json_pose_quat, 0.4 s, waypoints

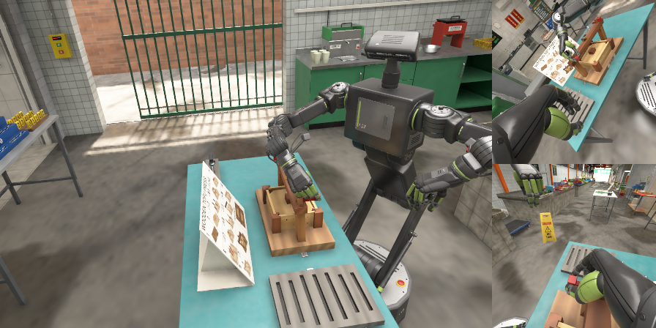R 496 70 226, -45 33 -83, 54 84 4, 5, tips 16 33 124, 15 60 126, 7 45 63, -10 43 56, -21 41 50. L 403 381 310, 1 0 -100, -50 87 0, 19, tips 15 -30 125, 24 -64 126, 6 -64 125, -10 -41 66, -22 -39 59. Base. Camera 1233 695 903, -50 -71 -49, -80 60 -6
{"right": {"position": [0.496, 0.070, 0.226], "rotation": [0.274, -0.262, -0.920, -0.099], "gripper": 0.005, "thumb": [0.016, 0.033, 0.124], "index": [0.015, 0.060, 0.126], "middle": [0.007, 0.045, 0.063], "ring": [-0.010, 0.043, 0.056], "little": [-0.021, 0.041, 0.050]}, "left": {"position": [0.403, 0.381, 0.310], "rotation": [0.003, -0.257, 0.966, -0.002], "gripper": 0.019, "thumb": [0.015, -0.030, 0.125], "index": [0.024, -0.064, 0.126], "middle": [0.006, -0.064, 0.125], "ring": [-0.010, -0.041, 0.066], "little": [-0.022, -0.039, 0.059]}, "base": [0.000, 0.000, 0.000]}

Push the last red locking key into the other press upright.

{"right": {"position": [0.500, 0.066, 0.222], "rotation": [0.278, -0.263, -0.919, -0.098], "gripper": 0.000, "thumb": [0.017, 0.046, 0.120], "index": [0.018, 0.046, 0.120], "ring": [-0.010, 0.042, 0.056], "little": [-0.021, 0.041, 0.051]}, "left": {"thumb": [0.015, -0.029, 0.125], "little": [-0.021, -0.039, 0.059]}}
